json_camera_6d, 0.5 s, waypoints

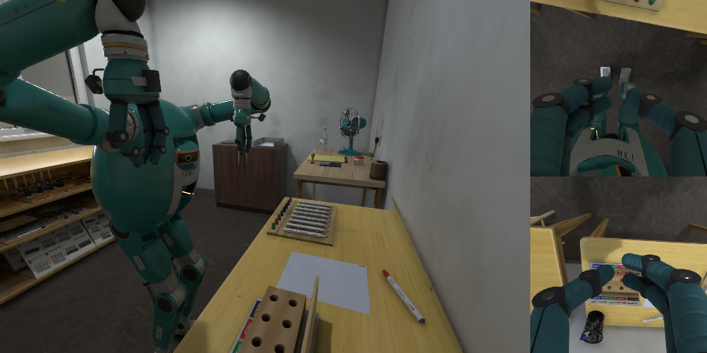R -204 -33 399, 1 96 28, 22 -28 94, 7, tips 0 -13 143, 12 11 145, -12 11 145. L -79 -96 864, 1 96 28, -22 28 -94, 14, tips 0 17 144, 12 -14 146, -12 -14 146. Base. Camera 428, 1 -96 -28
{"right": {"position": [-0.204, -0.033, 0.399], "rotation": [-0.976, -0.050, 0.210, 0.216, -0.279, 0.936], "gripper": 0.007, "thumb": [0.000, -0.013, 0.143], "index": [0.012, 0.011, 0.145], "middle": [-0.012, 0.011, 0.145]}, "left": {"position": [-0.079, -0.096, 0.864], "rotation": [0.976, 0.054, -0.209, -0.216, 0.279, -0.936], "gripper": 0.014, "thumb": [0.000, 0.017, 0.144], "index": [0.012, -0.014, 0.146], "middle": [-0.012, -0.014, 0.146]}, "base": [0.000, 0.000, 0.000]}

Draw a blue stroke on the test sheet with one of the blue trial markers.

{"right": {"position": [-0.203, -0.030, 0.399], "rotation": [-0.976, -0.071, 0.206, 0.217, -0.276, 0.936], "gripper": 0.018, "thumb": [0.000, -0.018, 0.145], "index": [0.012, 0.017, 0.147], "middle": [-0.012, 0.017, 0.147]}, "left": {"position": [-0.077, -0.093, 0.865], "rotation": [0.976, 0.070, -0.204, -0.216, 0.275, -0.937], "gripper": 0.020, "thumb": [0.000, 0.019, 0.145], "index": [0.012, -0.018, 0.146], "middle": [-0.012, -0.018, 0.146]}, "base": [0.000, 0.000, 0.000]}
